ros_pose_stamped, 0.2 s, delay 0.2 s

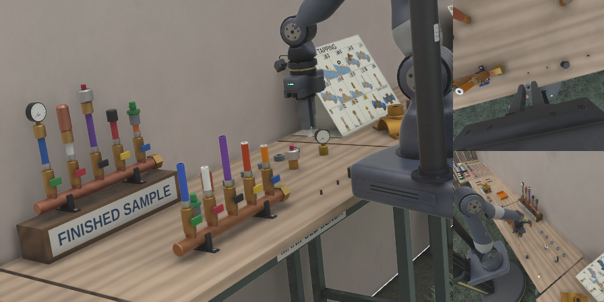R 326 120 175, 0 -1 -100, 25 -97 1, 14. Base. Camera -971 1297 562, 79 -57 -24, -60 -79 -13
pose: {position: {x: 0.3255, y: 0.1200, z: 0.1748}, orientation: {x: 0.992, y: 0.127, z: 0.001, w: 0.003}}
gripper: {position: 0.0143}
base: {forward: 0.0000, left: 0.0000, turn_left: 0.000}

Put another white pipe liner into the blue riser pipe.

pose: {position: {x: 0.3089, y: 0.2146, z: 0.2121}, orientation: {x: 0.992, y: 0.127, z: 0.000, w: -0.002}}
gripper: {position: 0.0093}
base: {forward: -0.0001, left: 0.0000, turn_left: 0.000}
